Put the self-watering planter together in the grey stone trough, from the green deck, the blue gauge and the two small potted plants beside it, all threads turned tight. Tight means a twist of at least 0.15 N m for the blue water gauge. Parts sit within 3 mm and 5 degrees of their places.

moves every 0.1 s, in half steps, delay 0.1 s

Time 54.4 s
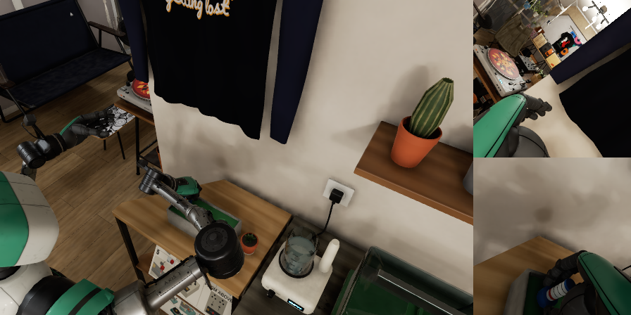C544 R469724426505600505577493563023t507529623i525566625m506568625r490543556l478542551e499661342 L408661448598498520519492402096t515512623i521394624m504394625r487393622l472396602e333737394

R500474500t501498500i500502500m500502500
R500448500t501495500i500504500m500504500
R504424498t503489500i499510500m500510500r500497503l500499501
R508412495t505490501m500508500r500498506l500498505e499466483
R510422495t505493501m500503500r500499505l500498504e498468485
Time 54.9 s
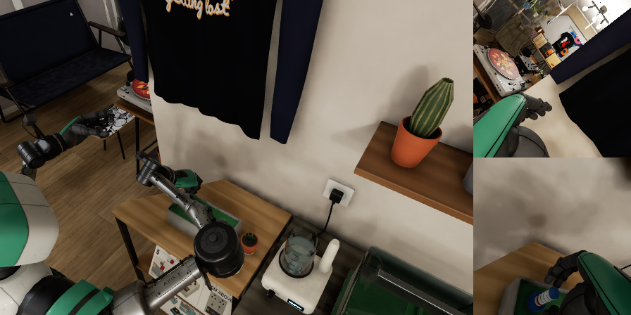C544 R469713426505600505578493563039t510521624i525574625m506576625r490541557l478541551e499659341 L408661448598498519519492402096t515512623i521394624m504394625r487393622l472396602e333737394

R510446495r500500503l501499506
R508476495t502499500i499500500m500499500r500500502
Rr500500502l501500504
R501498498r500500502l500500502
Rr500500502
Rr500500502
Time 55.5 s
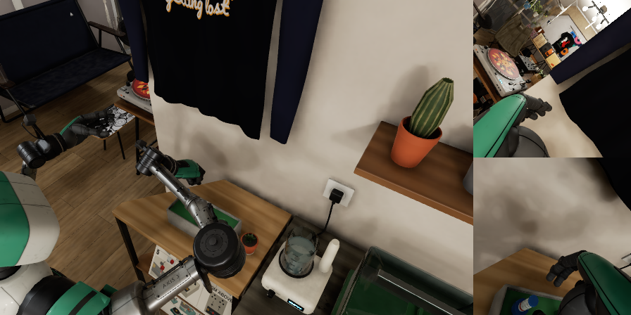C544 R471703425505600505578494563046t515516624i523577625m506577625r490541563l479539559e500654338 L408661448598498519519492402096t515512623i521394624m504394625r487393622l472396602e333737395

Rr500500502
Ri500501500
Rt500495501i499507502m500493497
Rt500485502i496517502m499475482
Rt501477500i495521500m499471466
Rt501478498i494520497m500477456
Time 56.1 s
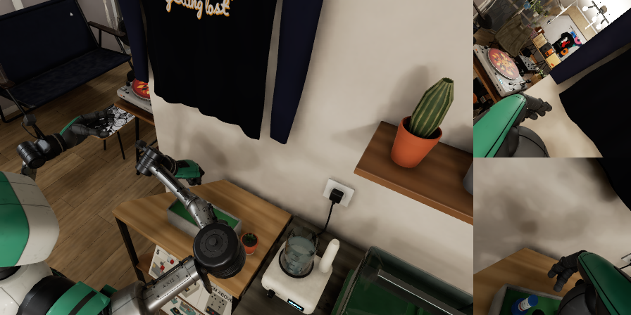C544 R471703425505600505578493563053t514506626i521590627m505559614r490540566l479539559e500654338 L408661448598498520519492402096t515512623i521394624m504394625r487393622l472396602e333737395

Ri495512497m501490471
Rm501497485
Rm501500495
Rm500500497
Rt500499500
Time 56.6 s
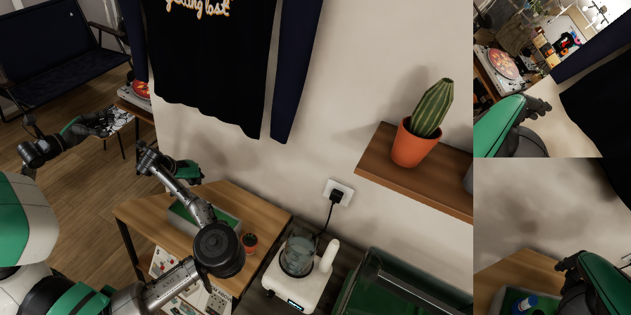C544 R471703425505600505578493563070t515488623i515604624m506544575r490540566l479539559e500654338 L408661448598498520519492402096t515512623i521394624m504394625r487393622l472396602e333737395

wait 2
R511500493498494496500t500504501i500496501
R525500485495488492500t500510501i500490501
R549498469493478489500t500514501i500489500
R570500453489468484500t500511503i500492502m500500499r500500499
R589508441486460477500t500498501i500502500m500500499r500500501e538514406
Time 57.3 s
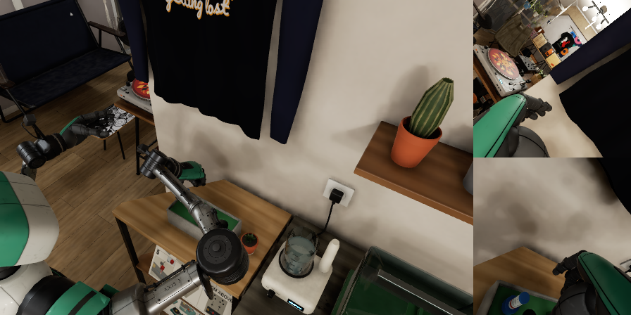C544 R476703422509600502572492569058t515495624i515594626m506543575r490540566l479539559e502655333 L408661448598498519519492402096t515512623i521394624m504394625r487393622l472396602e333737395

R598520438485454475500t500499499i500499499m501500500
R600534434483452474500t500501498i500502498m500500501r500500501
R601546433482452475500t500504499i500498499
R600552434482454475500t500520500i501483500m500500498r500500498l500500499
R596552437485456475500t500501500i500499500m500500499r500500499l501500500
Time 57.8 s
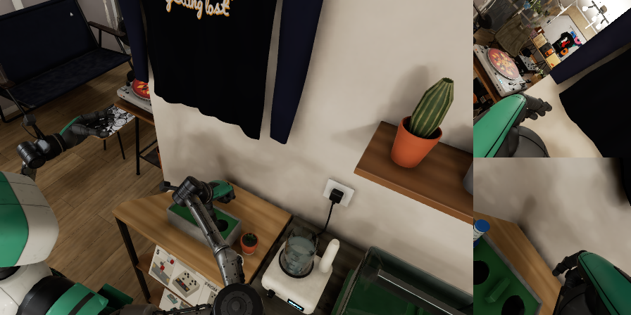C544 R502710406531595496537492592052t516501625i515594626m506543575r490540567l479539559e511663306 L408661448598498519519492402096t515512623i521394624m504394625r487393622l472396602e333737394

R581550446486462477500t500510500i500492500m500500499r500500499
R562544458490470482500t499491499i499509499m500500501r500500501l500500501
R539532474495482490500
R517522487496490495500t500492499
R505508496
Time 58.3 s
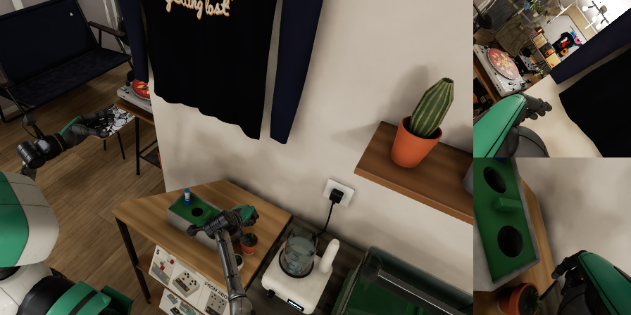C544 R521721393547588498508499600046t515505625i515589626m506543574r490540566l479539560e510674287 L408661448598498519519492402096t515512623i521394624m504394625r487393622l472396602e333737394

hold
hold
R500500500
R500502500t500504500i500498500
R498512499499502502500t500506500i500497500
R498524496t501518500i501485500m500500498r500500498l501500498
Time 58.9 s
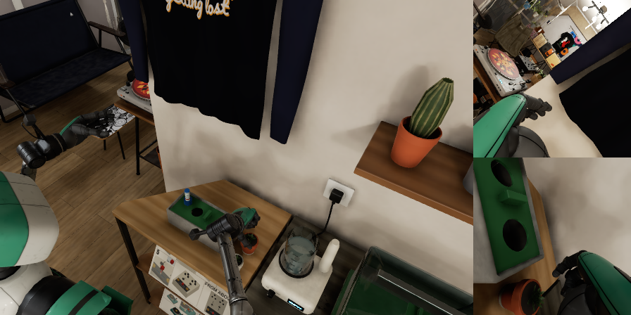C544 R522723393548588498506500600048t515504624i515590626m506543574r490540566l478539560e510674286 L408661448598498520519492402096t515512623i521394624m504394625r487393622l472396602e333737394

R498534496501502503500t500502500i500499500m500500501r499500500l501500500
R499538497t500497500i500502500m500500501
R500530500m500500501r500500501l500500501
R500518500
R500508500
